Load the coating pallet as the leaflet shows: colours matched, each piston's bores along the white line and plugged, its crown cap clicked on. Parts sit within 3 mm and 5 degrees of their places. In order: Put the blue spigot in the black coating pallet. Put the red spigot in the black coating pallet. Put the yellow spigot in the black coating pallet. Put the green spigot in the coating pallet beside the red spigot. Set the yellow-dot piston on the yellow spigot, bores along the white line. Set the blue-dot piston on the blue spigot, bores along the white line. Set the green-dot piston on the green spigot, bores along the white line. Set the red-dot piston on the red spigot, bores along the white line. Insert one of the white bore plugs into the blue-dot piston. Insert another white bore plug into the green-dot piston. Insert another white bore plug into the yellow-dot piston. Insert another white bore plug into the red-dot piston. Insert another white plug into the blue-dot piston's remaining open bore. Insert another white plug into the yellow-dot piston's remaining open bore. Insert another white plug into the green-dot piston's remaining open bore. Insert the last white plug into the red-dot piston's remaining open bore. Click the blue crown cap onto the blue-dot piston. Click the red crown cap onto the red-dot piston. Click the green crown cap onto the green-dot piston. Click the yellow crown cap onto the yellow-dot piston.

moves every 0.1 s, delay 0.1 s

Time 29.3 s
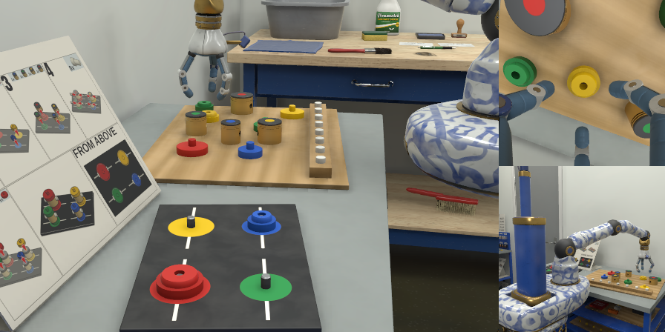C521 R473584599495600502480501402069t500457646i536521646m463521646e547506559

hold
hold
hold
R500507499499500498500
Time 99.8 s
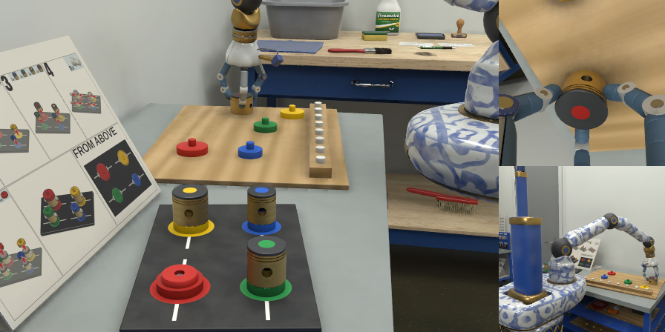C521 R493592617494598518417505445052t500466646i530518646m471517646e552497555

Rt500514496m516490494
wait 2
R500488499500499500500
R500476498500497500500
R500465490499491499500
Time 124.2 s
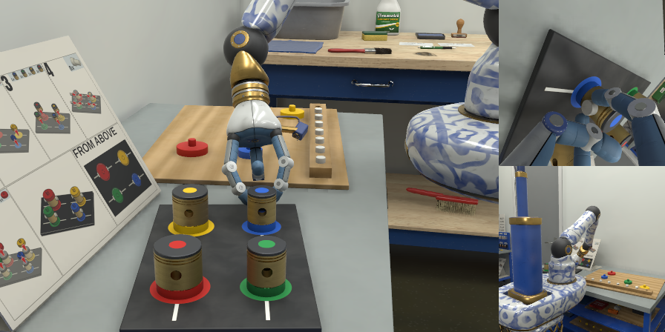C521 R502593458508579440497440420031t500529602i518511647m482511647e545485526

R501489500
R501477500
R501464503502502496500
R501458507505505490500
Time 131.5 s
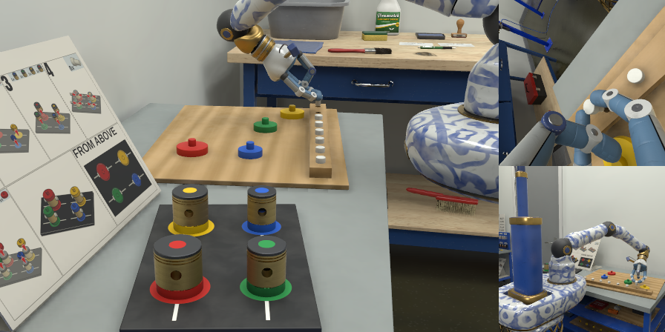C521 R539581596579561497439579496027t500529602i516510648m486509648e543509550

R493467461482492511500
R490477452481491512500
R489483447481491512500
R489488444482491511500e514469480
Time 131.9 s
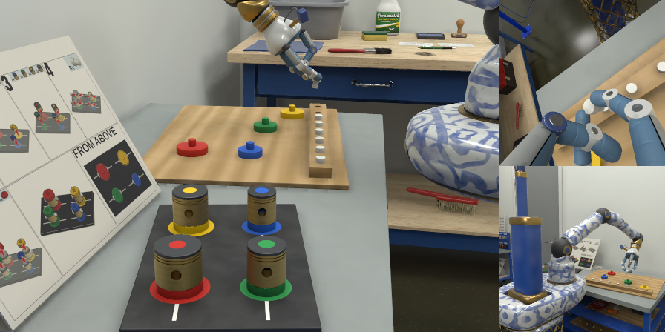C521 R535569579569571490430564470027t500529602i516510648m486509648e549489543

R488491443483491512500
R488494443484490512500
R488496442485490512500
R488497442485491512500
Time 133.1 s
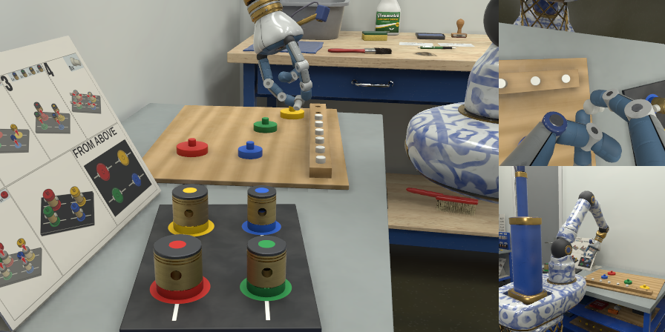C521 R520566505537587468441496420027t500529602i516510648m486509648e564465523

R488503440490491513500
R487504439490490514500
R487505439491491514500
R487506439492491513500
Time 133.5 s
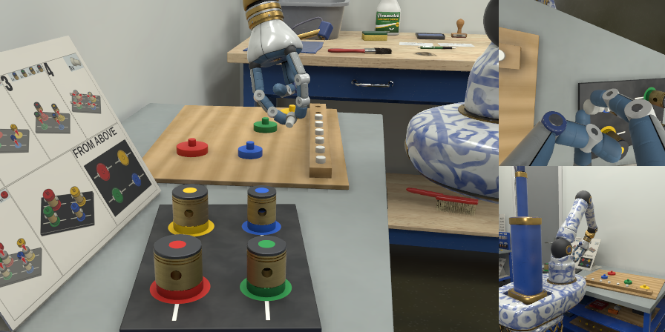C521 R514567480525589461455475414027t500529602i516510648m486509648e564465518

R487506439492491513500
R487508439492491514500
R488509439493491514500e489508481
R488511439493492514500
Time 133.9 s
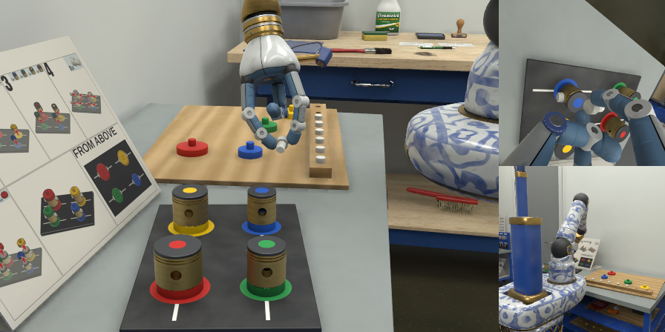C521 R509570454515588455474460412027t500529602i516510648m486509648e560467512

R487513439494492514500
R488517444494492513500
R490520449495493512500
R492522464496495510500
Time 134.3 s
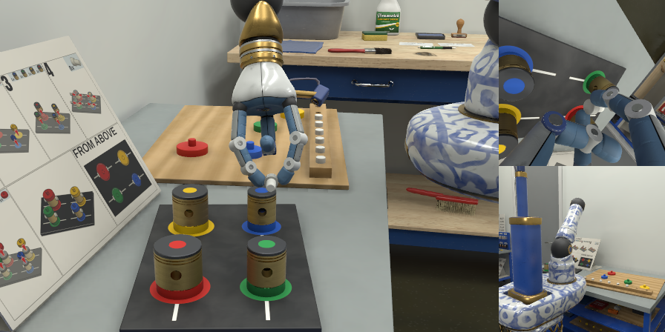C521 R504576430505586450493450414027t500529602i516510648m486509648e553473503

R495520478497497507500
R498513490498499504500
hold
R500501500
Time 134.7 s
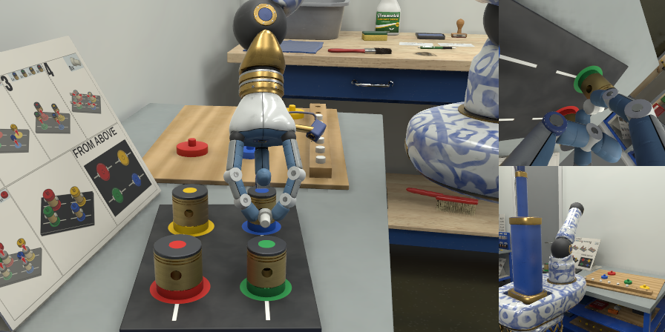C521 R502583422501585447501447415027t500529602i516510648m486509648e548480499

hold
R500501500
R500504500501498500500
R500508500501496500500
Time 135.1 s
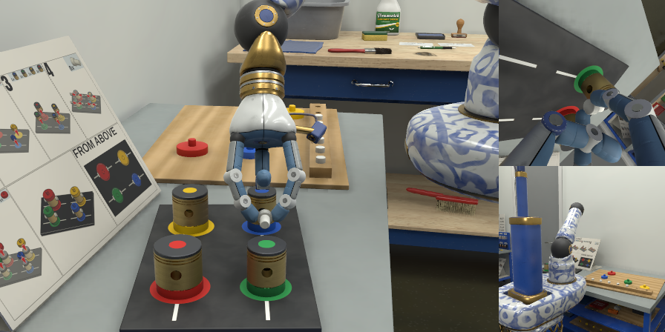C521 R502583422500585447501447415027t500529602i516510648m486509648e548480499

R500514500501496500500
R499517500501498500500
R500517500501499500500
R500513500
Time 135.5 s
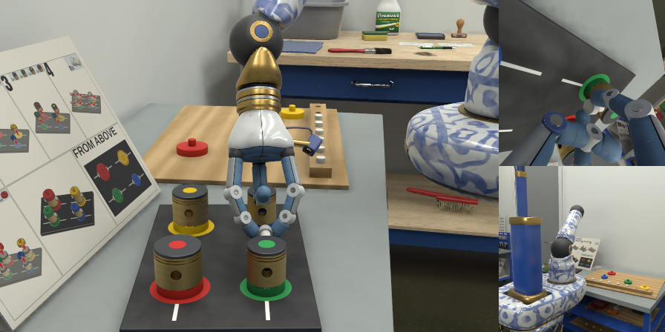C521 R502589422503586449504449414027t500529602i516510648m486509648e546483498

R501508500
hold
hold
R500499500
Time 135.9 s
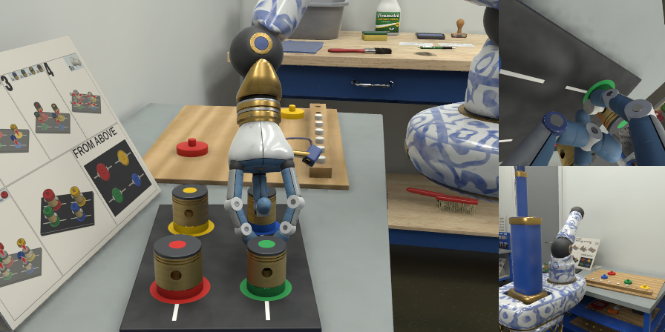C521 R502592422503586449505449414027t500529602i516510648m486509648e544486498

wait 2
R500499499
R499499497
R499500495
R500501495498500499500
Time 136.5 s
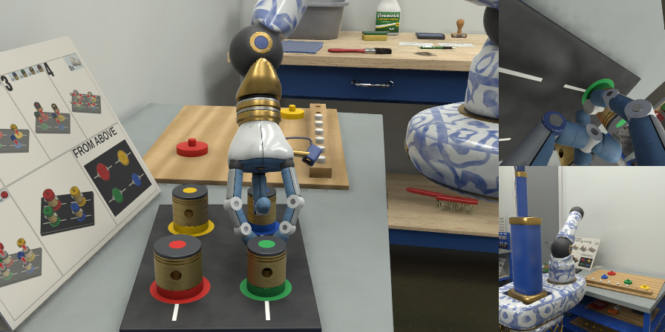C521 R502592421503586449505449414027t500529602i516510648m486509648e544486497

R500501496497500499500
R500501497496500500500
R500500496496500500500
R500500496497500500500
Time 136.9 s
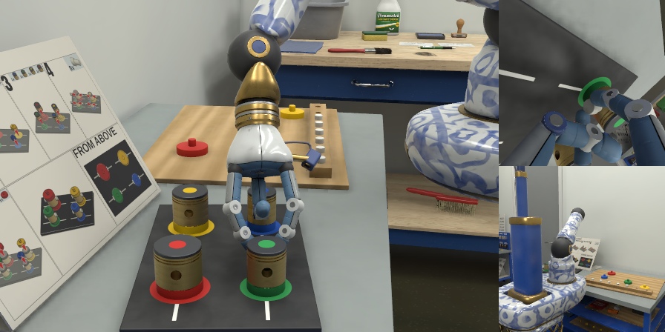C521 R502593419503584445505445416027t500529602i516510648m486509648e543488498

R500501496498500500500
R501501495
R501500495499500500500
hold
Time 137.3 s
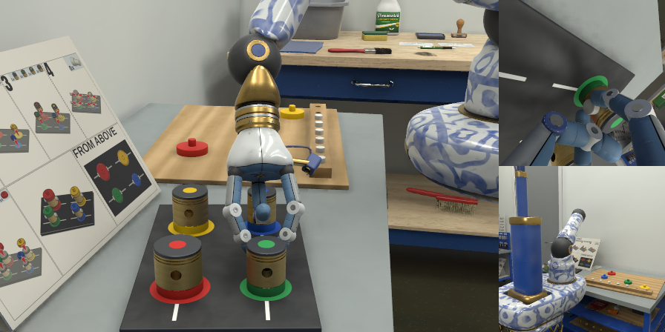C521 R502593417504582443505443418027t500529602i516510648m486509648e542489499

hold
hold
Ri504501499m497502500
Ri505500499m496502500
Ri505500499
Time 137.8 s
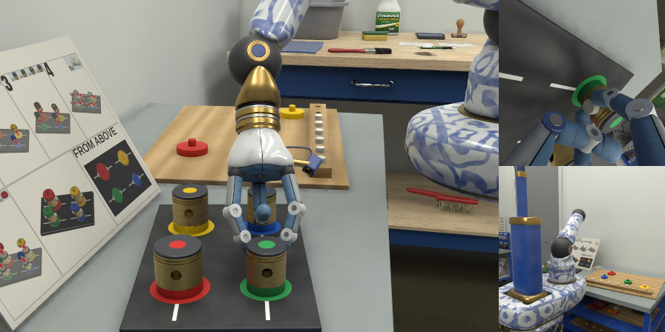C521 R502593417504582443505443418029t500529602i518510647m485509648e542489499

Ri502500500
Ri499500499m499500499
Ri497500500
Rm499500499
hold
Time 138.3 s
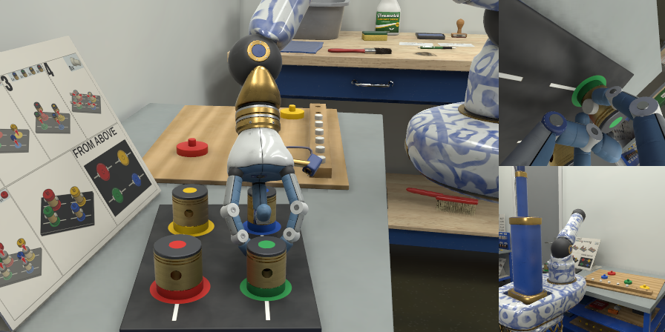C521 R502593416504582443505443418031t500529602i519510647m483510647e542489499

hold
hold
R500489500
R500476501
R500462502502502496500
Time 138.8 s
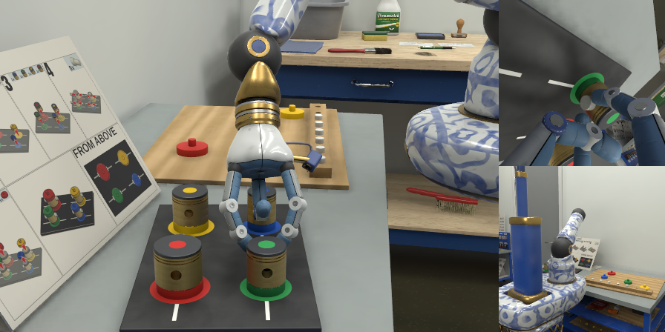C521 R502590416503582443505443418031t500529602i518510647m482511647e542488499

R500454505504505492500
R502451513505508488500
R504453524507510484500
R507462534508511482500e518481503
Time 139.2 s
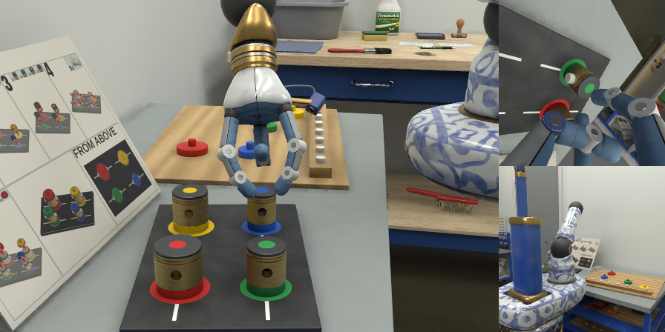C521 R503571421509584447491448415031t500529602i518510647m482511647e550478499

R509471542509512481500
R510480547509512482500
R511486551510511482500
R511491552511511483500
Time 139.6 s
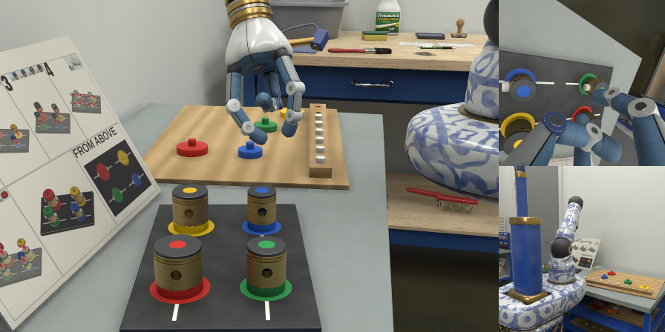C521 R507560439522586454464463414031t500529602i518510647m482511647e557471502

R511493553511511483500
R512495555511511484500
R512497556511511484500
R512499556511510485500
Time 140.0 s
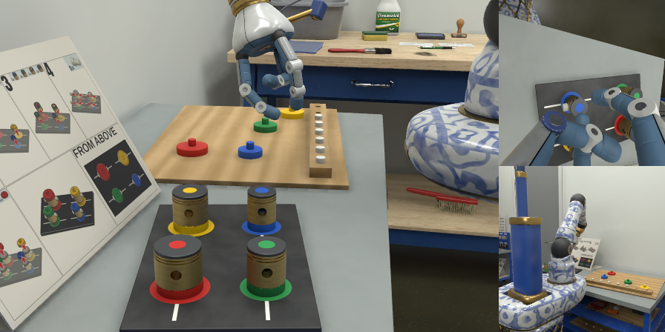C521 R512557461534586463445486418031t500529602i518510647m482511647e559468507

R512500555512509486500
R512501556512509486500
R513502557512510487500
R513504558513510487500
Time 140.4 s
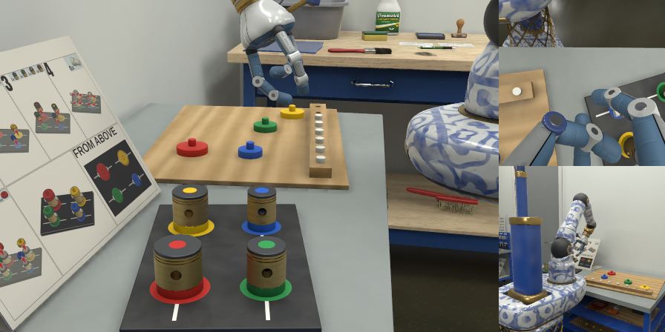C521 R517557484546584470433511427031t500529602i518510647m482511647e560467512

R513505557513509488500
R512506557513508488500
R512506557513508488500
R513507557513508489500
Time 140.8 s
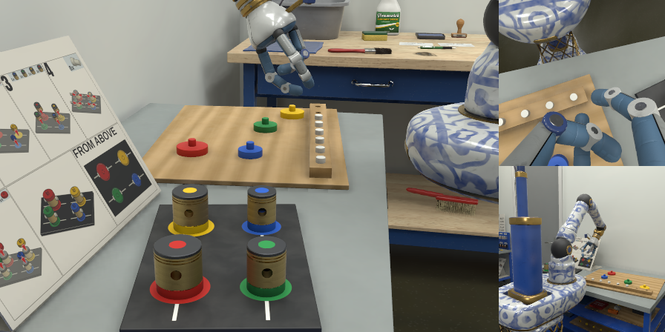C521 R523559508556580477428534440031t500529602i518510647m482511647e559469518

R513508557513508490500
R513509557513507490500
R512511557514507490500
R512513557514507490500e486517511
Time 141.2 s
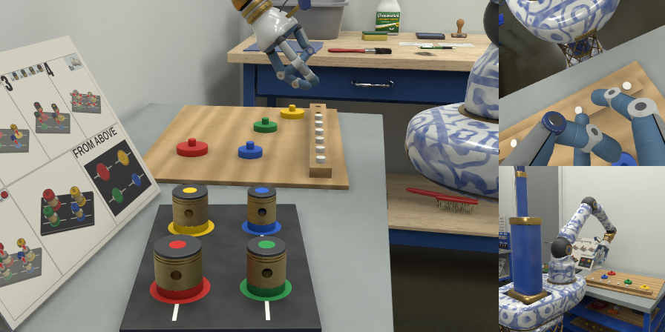C521 R528562532565574484428554456031t500529602i518510647m482511647e555473523

R513514558514507491500
R513516558514506491500
R513518556514506492500
R513522555514506492500
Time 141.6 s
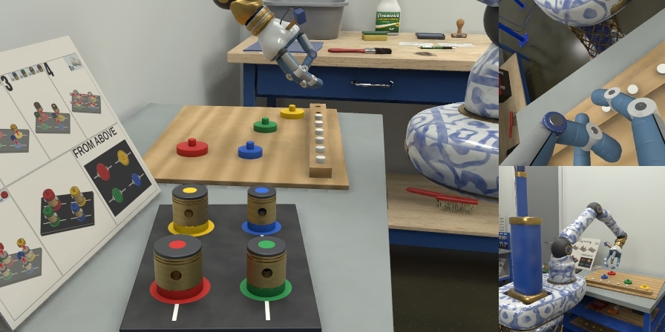C521 R534568556573568490432569476031t500529602i518510647m482511647e550481530

R512526553514505492500
R511531547513504493500
R509534539511503494500
R506532525509502496500
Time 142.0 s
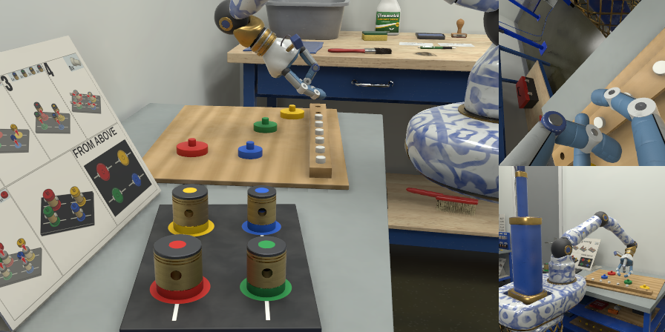C521 R538579576579561495439579494031t500529602i518510647m482511647e544494538

R503527513506501498500
R502515505
R501506502502500500500
hold
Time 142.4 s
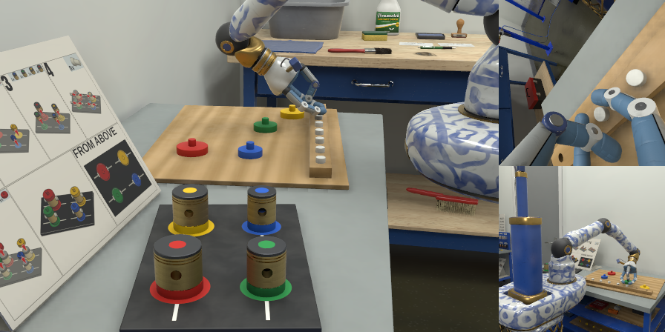C521 R540588582581558498442581501031t500529602i518510647m482511647e540504541

hold
hold
R498500501
R496501501
R496502501
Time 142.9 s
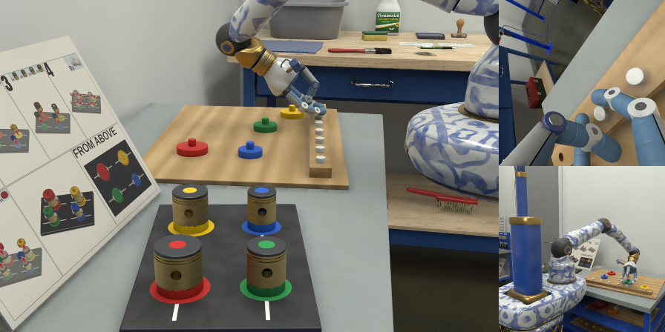C521 R539588582581559498441581502031t500529602i518510647m482511647e540504541

R497502501
R498503501499500501500
R499505501
R500505500
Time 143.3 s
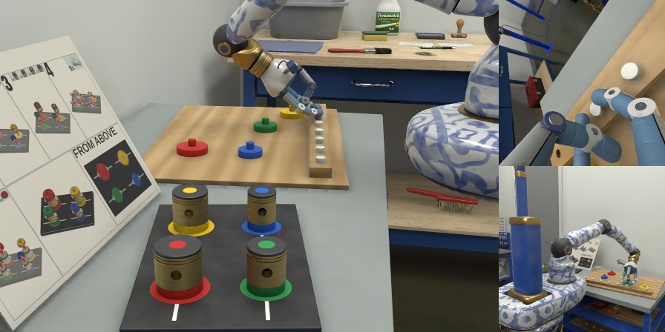C521 R538589582581559498441581501031t500529602i518510647m482511647e540506542

R500505500
R500505500
R500505500
hold
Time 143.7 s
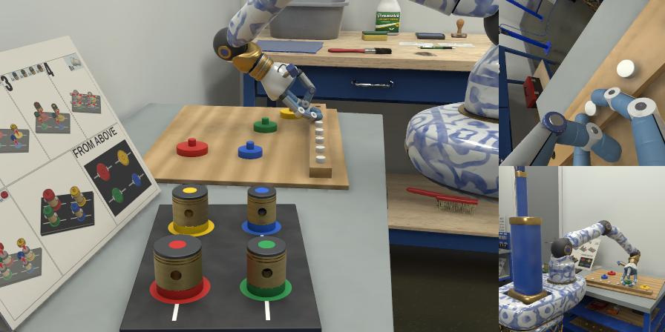C521 R538592582581559498441581501031t500529602i518510647m482511647e539508542

hold
hold
Ri496498501m505499500
hold
Ri496499500
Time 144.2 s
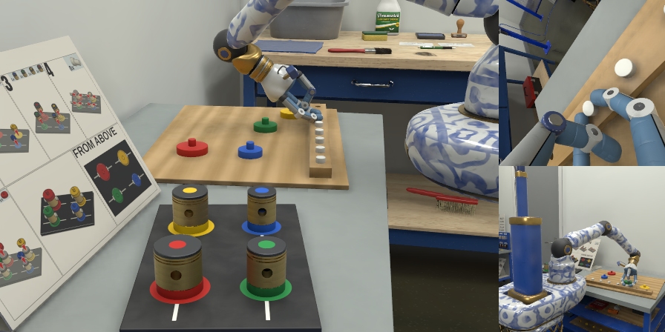C521 R538592582580559498441581501028t500529602i516509648m484509647e539508542

Ri494497498m505499500
Ri492497497
Ri491497496m506498498
Rm508497497
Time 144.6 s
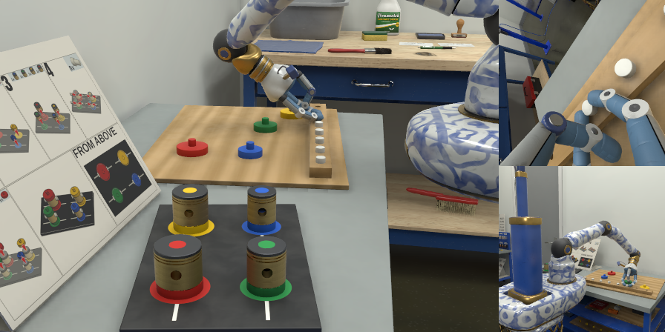C521 R538592582580559498441581501026t500529602i514508648m485508648e539508542

Ri493499497m508498497
Ri493500497m508499497
hold
hold
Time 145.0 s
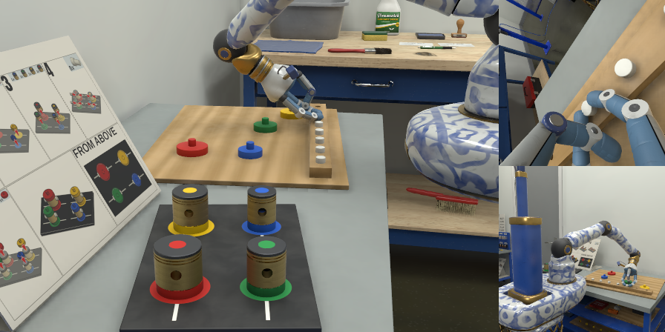C521 R538592582581559498441581501025t500529602i514507647m484508648e539508542

hold
R500499500
R500496500
R500494500
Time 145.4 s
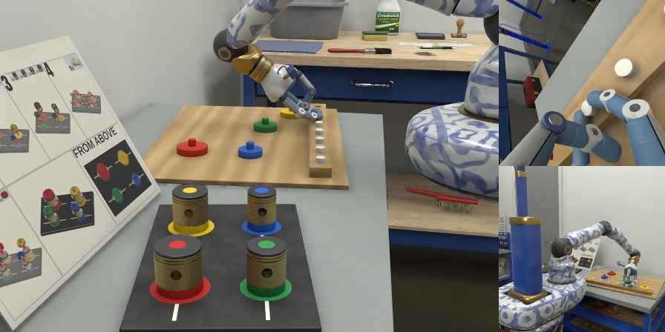C521 R538592582581559498441581501025t500529602i514508647m485508648e539508542

R500492500
R500491500
R500490500
R500488499499499500500
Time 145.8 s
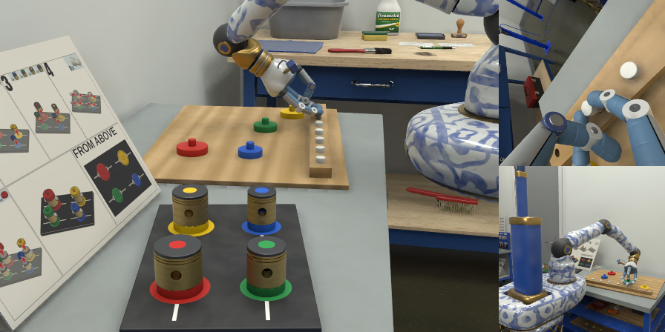C521 R538589582580559498441580501025t500529602i514508647m485508648e540506542

R498477496494497503500
R495466491489495506500
R490467481483493510500
R485475471479491512500
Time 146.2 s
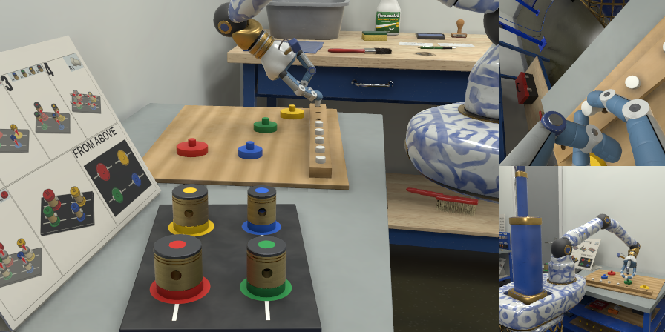C521 R536578579577564496436576489025t500529602i514508647m485508648e543498541

R481483464479491513500
R480488460480490513500
R479492458480490513500
R478494457481490513500
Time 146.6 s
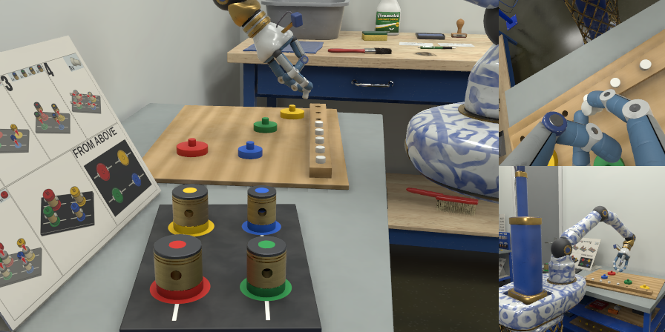C521 R528572564565575486428555459025t500529602i514508647m485508648e549486539

R478496457482490514500
R478497456483490515500
R477498455484490515500
R476499454484489515500
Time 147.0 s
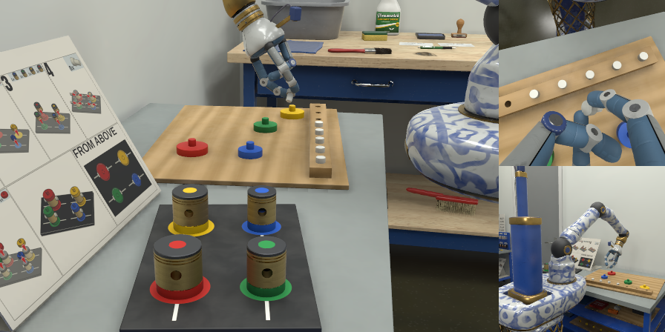C521 R518570545552582476427528437025t500529602i514508647m485508648e552480536

R476500454485489515500
R476501454486490515500
R476502453487490515500
R476502453487490516500
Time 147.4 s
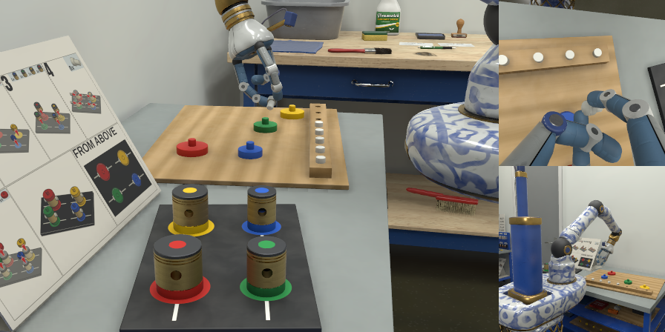C521 R508570526539585466436499423025t500529602i514508647m485508648e553478534

R476502453488490516500
R475503453488489516500
R475504452489489516500e495503491
R475505452490490516500
